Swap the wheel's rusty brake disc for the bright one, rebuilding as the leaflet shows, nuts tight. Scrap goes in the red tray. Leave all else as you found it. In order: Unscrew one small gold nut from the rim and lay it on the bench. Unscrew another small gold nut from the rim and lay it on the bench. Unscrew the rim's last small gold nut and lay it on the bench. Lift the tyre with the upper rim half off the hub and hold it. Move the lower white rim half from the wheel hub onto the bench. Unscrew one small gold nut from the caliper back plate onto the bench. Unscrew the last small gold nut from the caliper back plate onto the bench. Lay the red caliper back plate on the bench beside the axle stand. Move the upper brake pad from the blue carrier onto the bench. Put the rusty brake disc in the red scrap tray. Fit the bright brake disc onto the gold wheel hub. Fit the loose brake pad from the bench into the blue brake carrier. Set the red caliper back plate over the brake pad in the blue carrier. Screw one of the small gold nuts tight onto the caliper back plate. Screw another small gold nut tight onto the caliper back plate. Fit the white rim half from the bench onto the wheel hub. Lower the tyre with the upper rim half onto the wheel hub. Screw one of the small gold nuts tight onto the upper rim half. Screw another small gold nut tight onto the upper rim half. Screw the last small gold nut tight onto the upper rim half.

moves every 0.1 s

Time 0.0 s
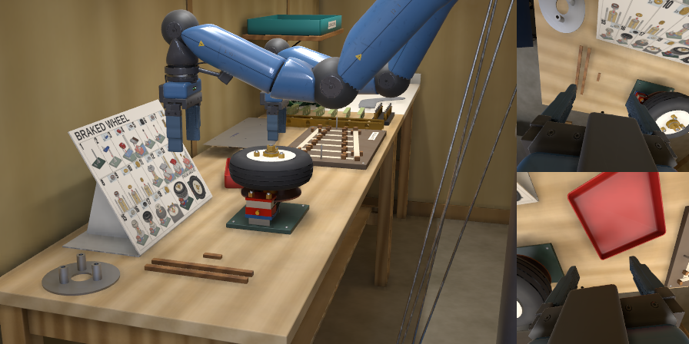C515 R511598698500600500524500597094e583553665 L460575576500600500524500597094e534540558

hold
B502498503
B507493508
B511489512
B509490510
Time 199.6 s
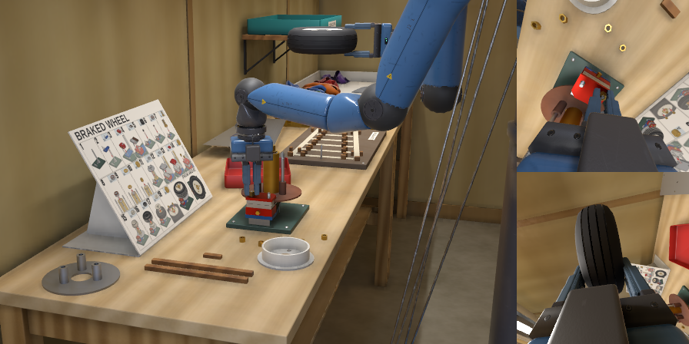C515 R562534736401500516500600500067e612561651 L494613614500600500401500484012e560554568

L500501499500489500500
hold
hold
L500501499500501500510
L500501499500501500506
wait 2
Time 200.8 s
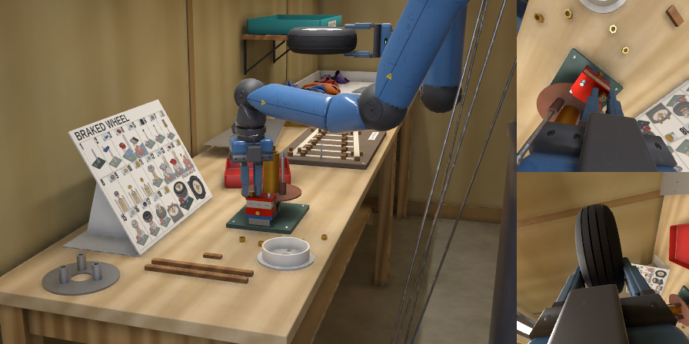C515 R562534736401500516500600500067e612561651 L494614614500600500402500481018e560554568

L501499499500522500500
L500499500500542500500
L500499500500551500500
L501499499500553500500
L501500499500553500500
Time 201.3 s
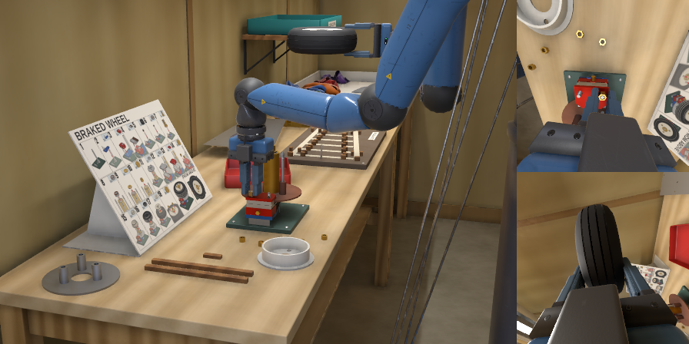C515 R562534736401500516500600500067e612561651 L494613614500600500414500551018e560554569

L501500499500553500500
L500499499500553500500
L500499499500553500500
L500499499500553500500
L501500499500553500500
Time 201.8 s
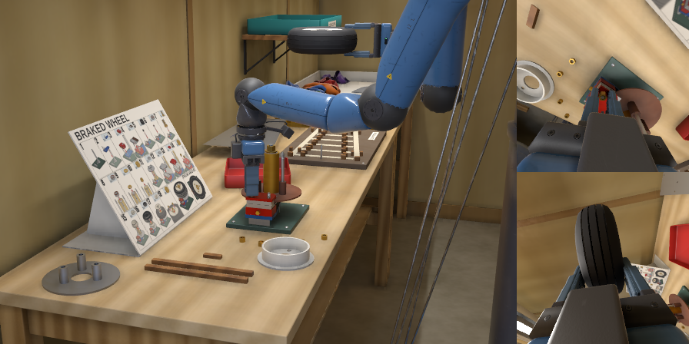C515 R562534736401500516500600500067e612561651 L494613614500600500497500600018e560554568

L501500499500553500500
L501499499500553500500
L500499499500553500500
L500500499500554500500
L500500500500554500500
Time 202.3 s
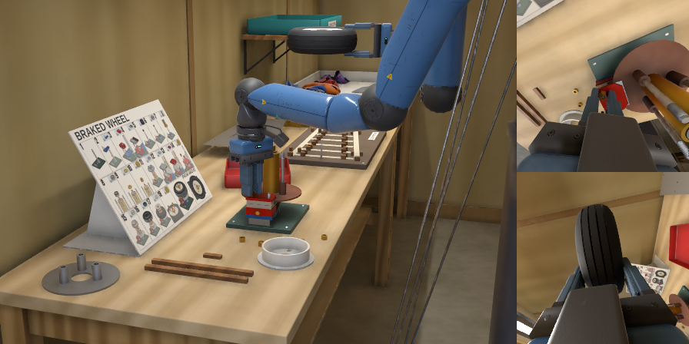C515 R562534736401500516500600500067e612561651 L494614614500600500583500556018e560554568

L501499500500553500500
L501499499500553500500
L501499499500553500500
L500499499500553500500
L500500499500553500500
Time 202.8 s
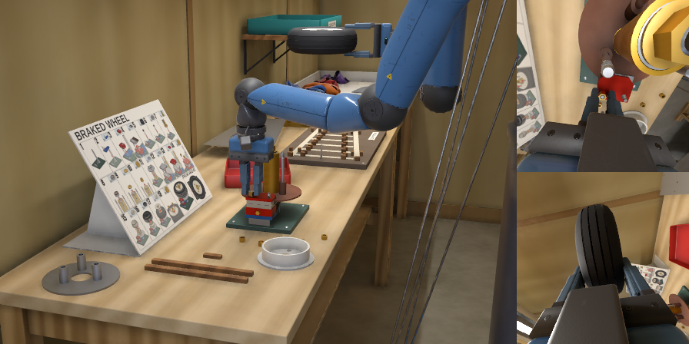C515 R562534736401500516500600500067e612561651 L494613614500600500592500460018e560554568

L501500499500553500500
L501499499500553500500
L500499499500553500500
L500499499500553501500
L501500499500553501500
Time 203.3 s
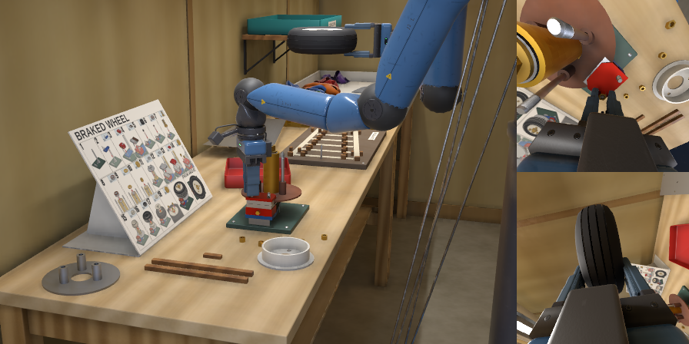C515 R562534736401500516500600500067e612561651 L494613614500600500515500401018e560554568

L501500499500550500500
L500499499500531500500
hold
hold
L501500499500500500482
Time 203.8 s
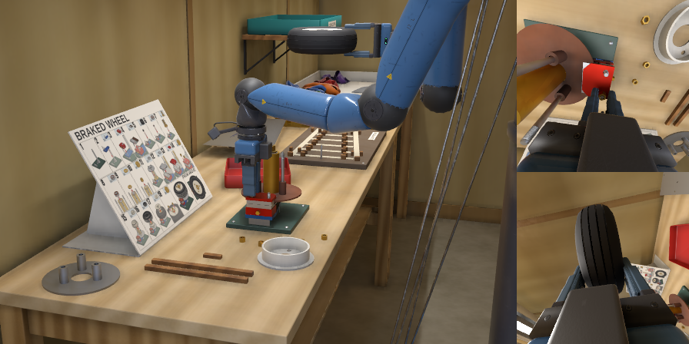C515 R562534736401500516500600500067e612561651 L494613614500600500468500405018e560554568

hold
hold
L500499499
L500499499500496500500
L500499499501478500500
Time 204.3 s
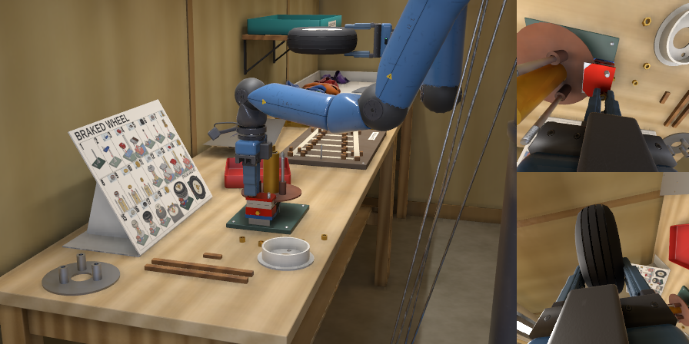C515 R562534736401500516500600500067e612561651 L494614614500600500474500403012e560554569

L500499499501458500500
L500499499500449500500
L500499499500447500500
L500499499500447500500
L500499499500447500500
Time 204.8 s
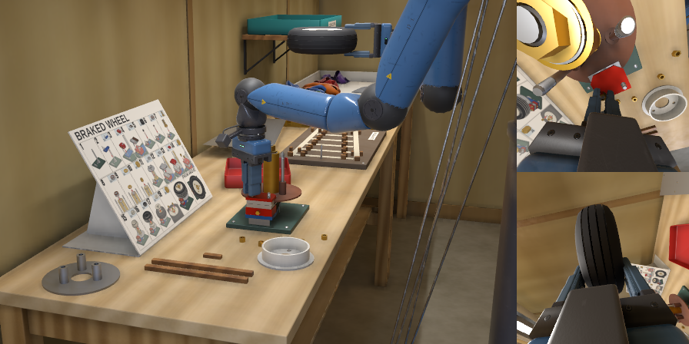C515 R562534736401500516500600500067e612561651 L494613614500600500565500424012e560554569

L500499499500447500500
L500499498500446500500
L500499498500446500500
L500500498500447500500
L500500498500447500500
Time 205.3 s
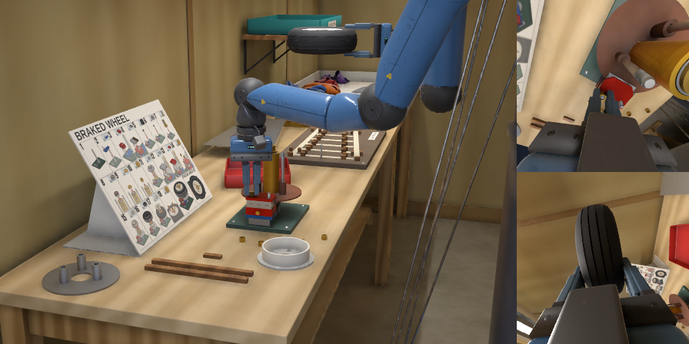C515 R562535736401500516500600500067e612561651 L494613614500600500599500514012e560554569

L501500498500447500500
L501500498500447500500
L501500498500447500500
L501500498500447500500
L501500498500447500500
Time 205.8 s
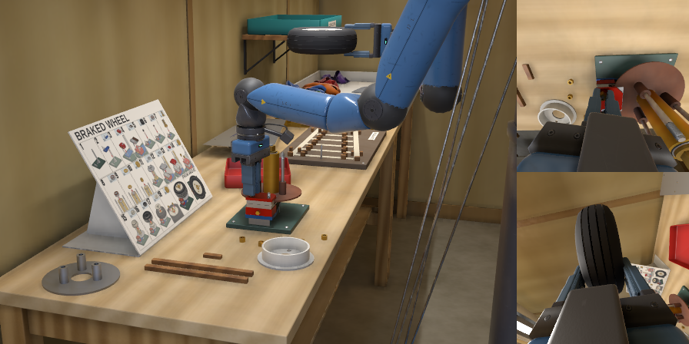C515 R562535736401500516500600500067e612561651 L494613614500600500541500591012e560554568

L501500499500447500500
L501500499500446500500
L501500499500446500500
L501500499500447500500
L501500499500447500500
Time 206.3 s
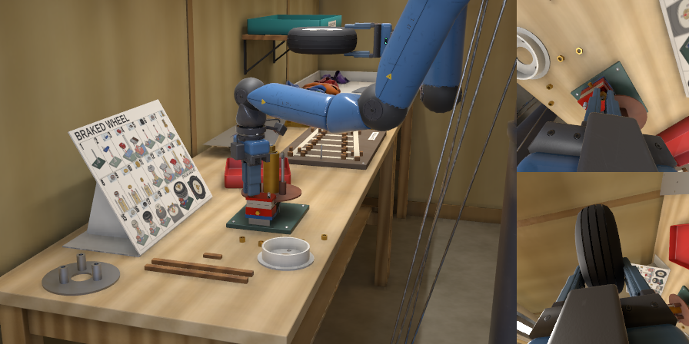C515 R562534736401500516500600500067e612561651 L494613614500600500445500583012e560554568

L501500499500447500500
L501500499500447500500
L501500499500447500500
L501500499500447500500
L501500499500450500500
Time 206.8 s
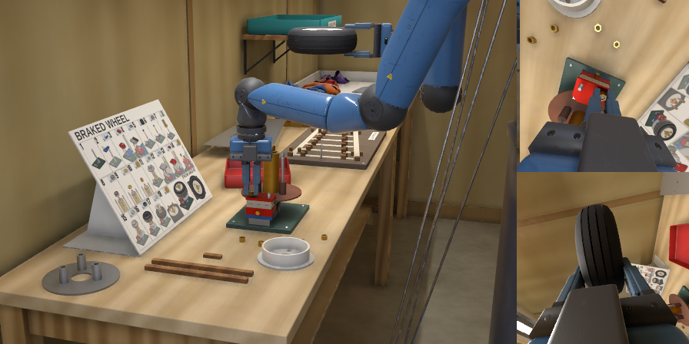C515 R562534736401500516500600500067e612561651 L494613614500600500400500499012e560554568

L501500499500469500500
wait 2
L500500499500500500500
L500500499500500500510
L500500499500500500506
hold
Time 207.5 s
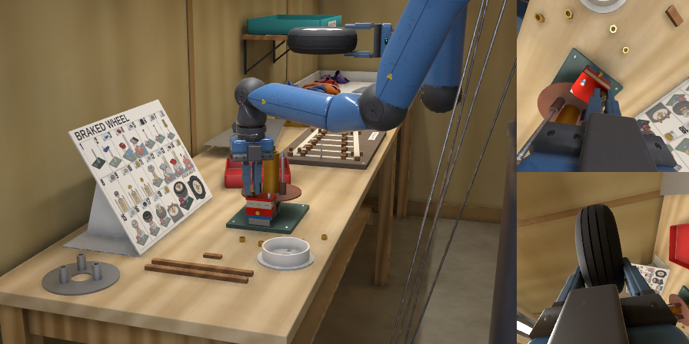C515 R562534736401500516500600500067e612561651 L494613614500600500402500481012e560554568

hold
hold
hold
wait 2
L501499499500503500500
L501499499500522500500
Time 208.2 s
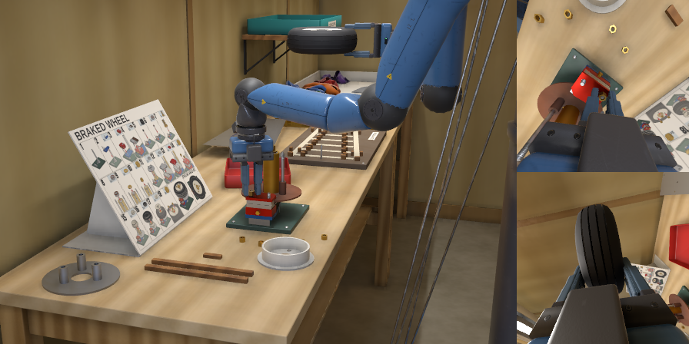C515 R562534736401500516500600500067e612561651 L494613614500600500402500482018e560554568

L501499499500543500500
L500499499500551500500
L500499499500553500500
L501499499500553500500
L501499499500553500500
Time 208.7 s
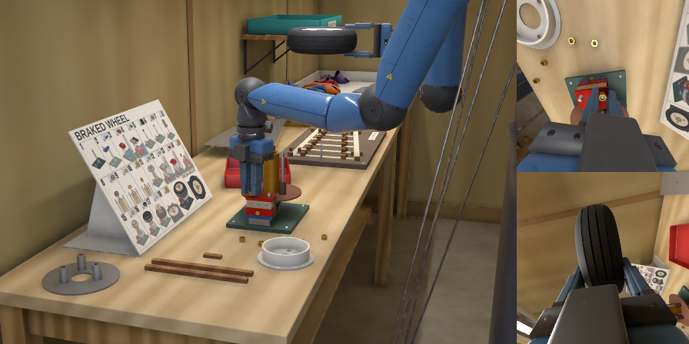C515 R562534736401500516500600500067e612561651 L494613614500600500426500567018e560554568

L501500500500553500500
L500500500500553500500
L500499499500553500500
L500499499500553500500
L501500499500553500500
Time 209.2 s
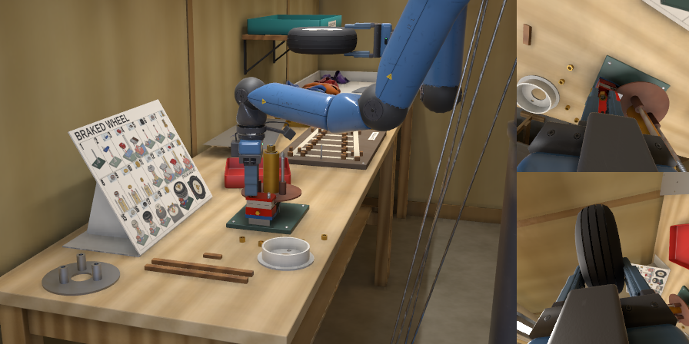C515 R562534736401500516500600500067e612561651 L494613614500600500517500599018e560554568

L501500499500553500500
L501499499500553500500
L500499499500553500500
L500499499500553500500
L500499499500554500500
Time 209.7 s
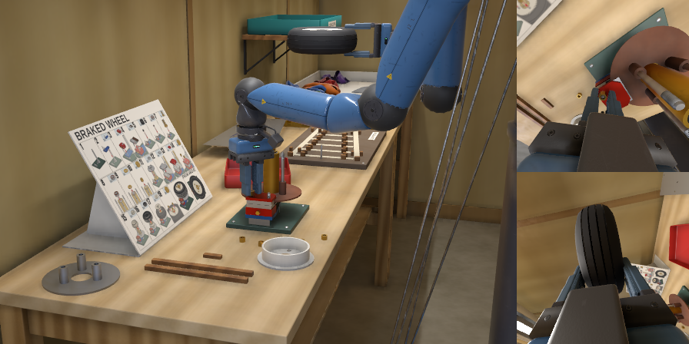C515 R562534736401500516500600500067e612561651 L494613614500600500592500538018e560554568

L501499499500554500500
L501500499500553500500
L501500499500553500500
L500499499500553500500
L500499500500553500500
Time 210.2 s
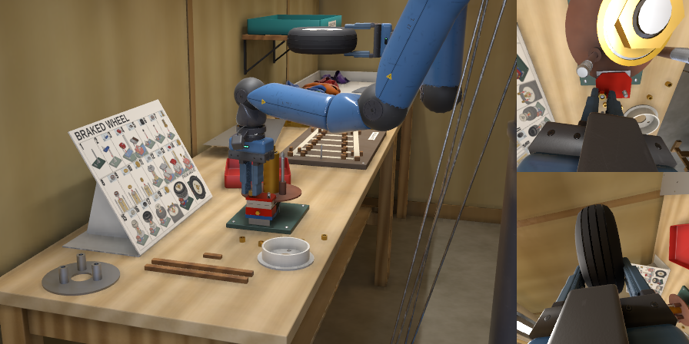C515 R562534736401500516500600500067e612561651 L494613614500600500582500442018e560554568

L500500500500553500500
L501500499500553501500
L501499499501553501500
L501499499500553500500
L500499499500549500500
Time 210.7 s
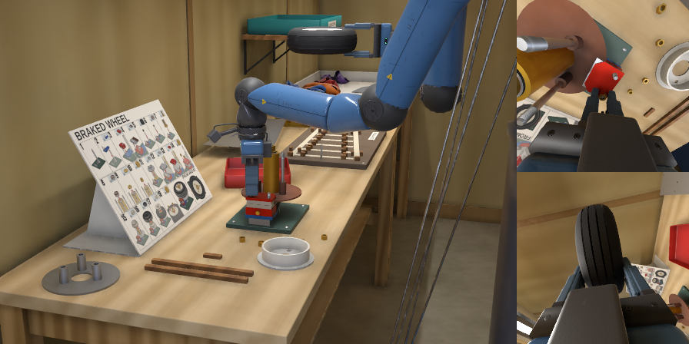C515 R562534736401500516500600500067e612561651 L494613614500600500495500400018e560554568

L500499499500531500500
L500500499500511500500
hold
L501499499500500500482
L501499499
hold
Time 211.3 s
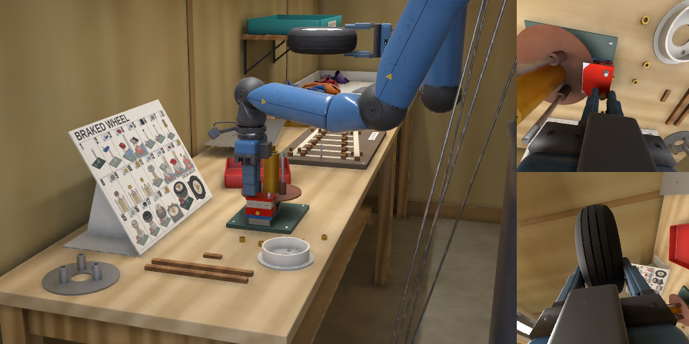C515 R562534736401500516500600500067e612561651 L494613614500600500467500405018e560554568

hold
hold
hold
L500499499500496500500
L500499499500477500500
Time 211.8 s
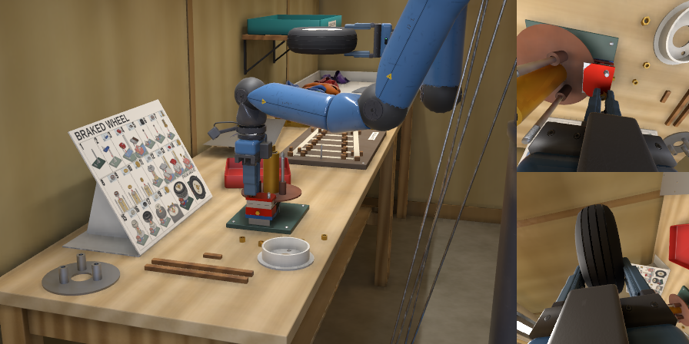C515 R562535736401500516500600500067e612561651 L494613614500600500470500405012e560554569

L500499499500457500500
L500499499500448500500
L500499499500447500500
L500500499500446500500
L500500498500446500500
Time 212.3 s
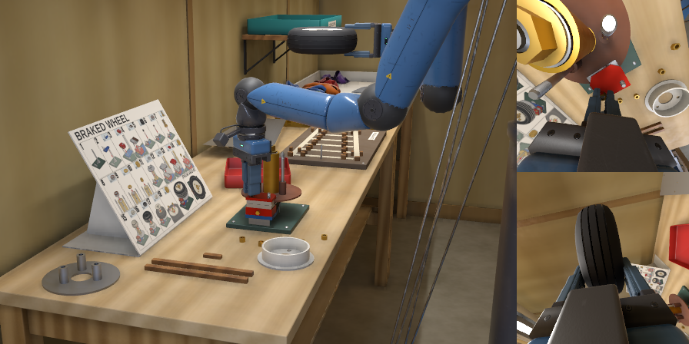C515 R562534736401500516500600500067e612561651 L494613614500600500558500418012e560554569

L500500498500446501500
L500500498500446500500
L500500498500446500500
L500500498500446500500
L500500498500446500500
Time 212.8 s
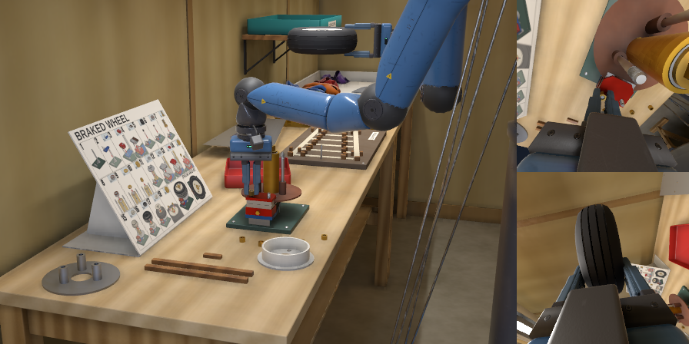C515 R562535736401500516500600500067e612561651 L494613614500600500600500507012e560554568

L501500498500446500500
L501500498500446500500
L501500498500446500500
L501500498500447500500
L501500498500447500500
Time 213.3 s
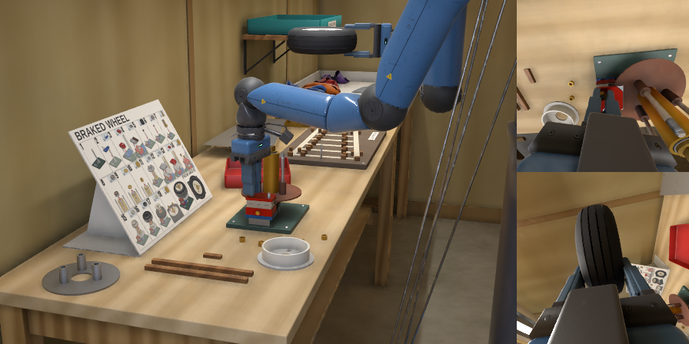C515 R562535736401500516500600500067e612561651 L494613614500600500547500588012e560554568

L501500498500446500500
L501500498500446500500
L501500499500446500500
L501500499500446500500
L501500499500446500500
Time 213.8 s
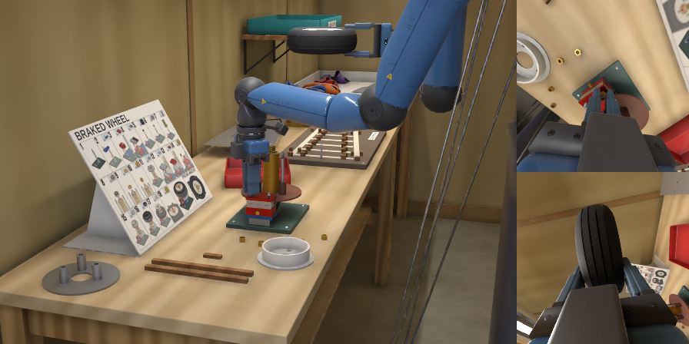C515 R562534736401500516500600500067e612561651 L494613614500600500449500586012e560554568

L501500499500446500500
L501500499500446500500
L500500499500450500500
L500497499500469500500
L500495499500489500500
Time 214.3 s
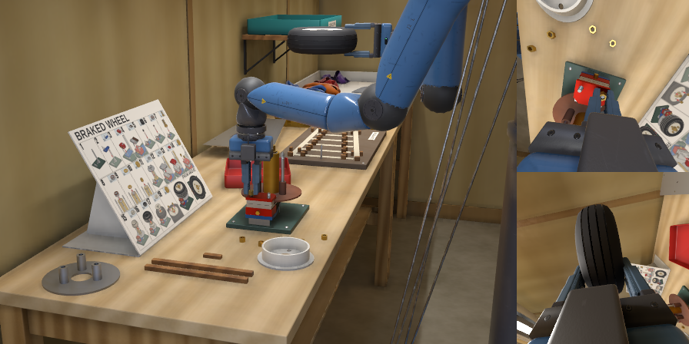C515 R562534736401500516500600500067e612561651 L494613614500600500401500516012e560554569

hold
L501498499
hold
hold
L499492498500504500500
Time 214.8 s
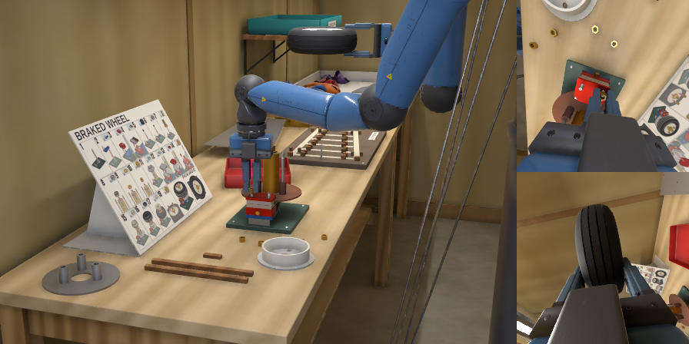C515 R562534736401500516500600500067e612561651 L494612614500600500401500514012e560554568

L497485497500509500500
L494485493500518500500
L490490489500526500500
L484496484500533500500
L481501481500538500500
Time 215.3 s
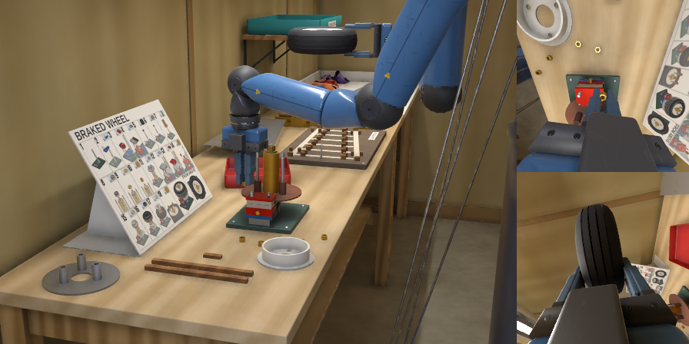C515 R562534736401500516500600500067e612561651 L489606610500600500414500551012e557553568

L481508480500542500500
L482514482500544500500
L485520485500544500500
L489525488500543501500
L492528491500541501500
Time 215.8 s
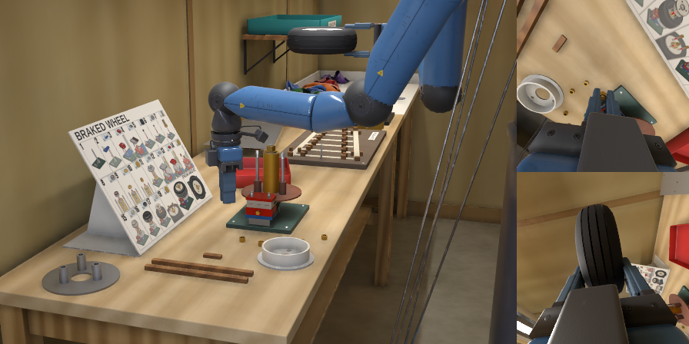C515 R562534736401500516500600500067e612561651 L480616601500600500478500598012e552551566

L495528494500538500500
L497526496500533500500
L498525497501528500500
L499520498501521501500
L500516499500515501500
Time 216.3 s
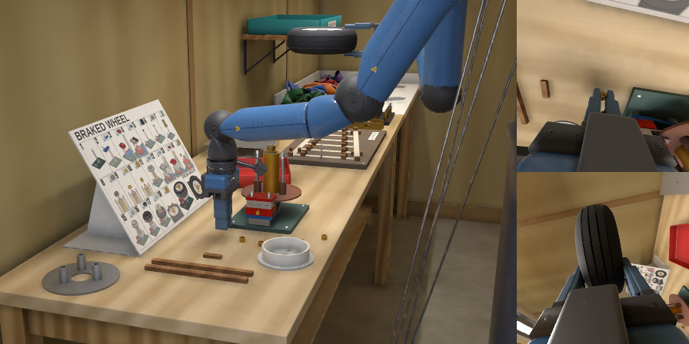C515 R562534736401500516500600500067e612561651 L478630599500600500535500594012e548549567

L501512500500508500500
L501508500
L501504499
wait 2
L501500499500500500511
hold
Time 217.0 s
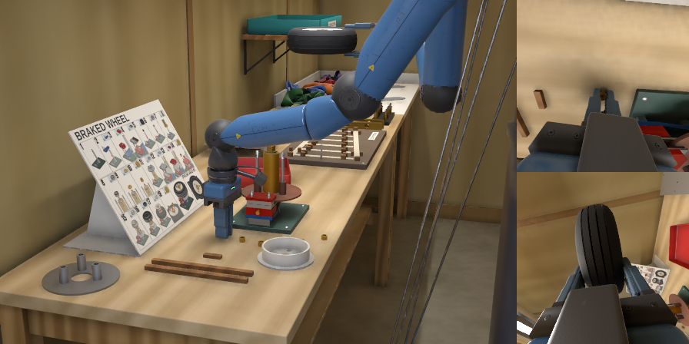C515 R562534736401500516500600500067e612561651 L478634599500600500541500591012e547548568

hold
hold
L500499500
hold
hold
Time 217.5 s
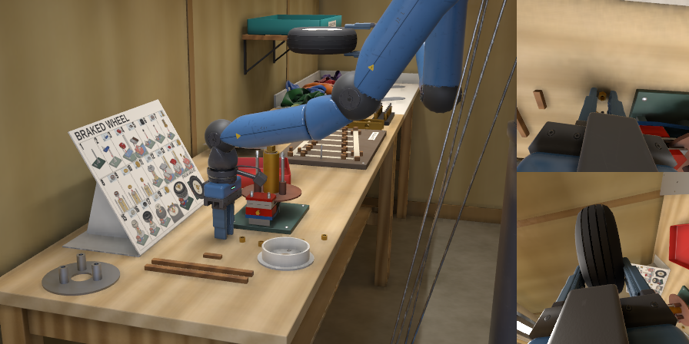C515 R562534736401500516500600500067e612561651 L478634599500600500541500591023e547548568

hold
L500491499500504500500
L501481499500508500500
L502473500500515501500
L505467502500523500500
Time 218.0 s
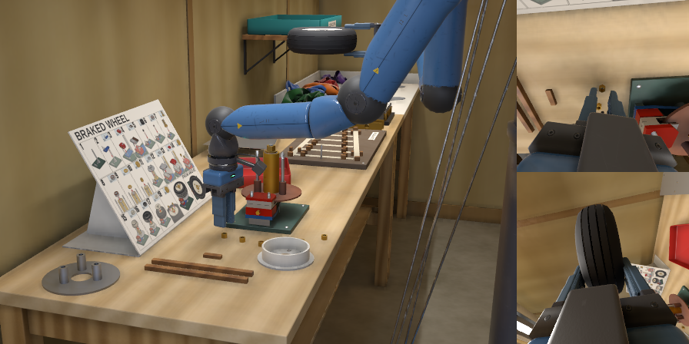C515 R562534736401500516500600500067e612561651 L479625600500600500557500582023e550550567

L511462507500532500500
L516461510500539500540
L520468513500542500540
L523476515500543500540
L524484516500541499540
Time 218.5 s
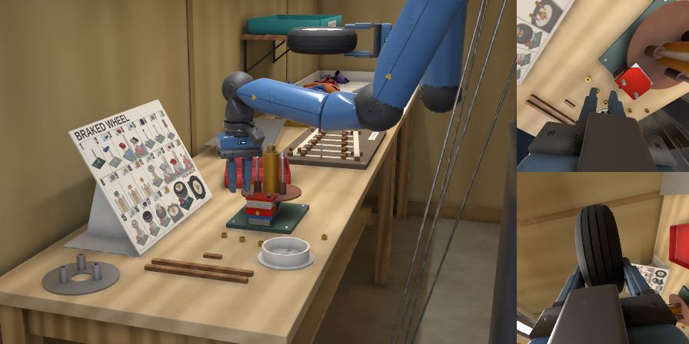C515 R562534736401500516500600500067e612561651 L489608607499600500598501522027e558553566

L524489515499537499540
L522493514500531500540
L520496513500525500529
L515498510500518500500
L511499506500513500500
